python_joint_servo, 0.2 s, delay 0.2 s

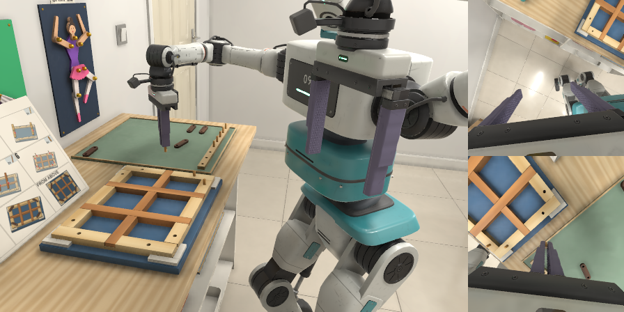R joints 91 67 -86 109 -88 95 35, 421 -336 107, -1 0 -100, 11 -99 0, 7. L joints 6 127 23 118 136 -94 35, 301 322 313, 0 0 -100, 0 -100 0, 128. Torso joints 316. Base. Camera 634 703 537, -36 -84 -41, -92 38 3
right.servo_j([1.582, 1.178, -1.504, 1.905, -1.535, 1.651, 0.614])
right.gripper.move(0.007)
left.servo_j([0.103, 2.222, 0.394, 2.054, 2.375, -1.642, 0.617])
left.gripper.move(0.128)
torso.move(0.316)
base.move(0.000, 0.000, 0.000)

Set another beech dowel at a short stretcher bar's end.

right.servo_j([1.563, 0.966, -1.523, 1.658, -1.572, 1.613, 0.577])
right.gripper.move(0.000)
left.servo_j([0.104, 2.223, 0.395, 2.053, 2.377, -1.644, 0.617])
